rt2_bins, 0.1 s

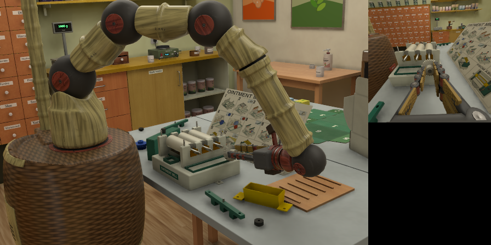R 454 -191 811, -9 97 -21, 100 9 -1, 19. Base. Camera -219 -1152 1254, 44 85 -28, 88 -47 -6

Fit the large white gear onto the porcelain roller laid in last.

0 127 132 128 139 129 128 238 128 128 128
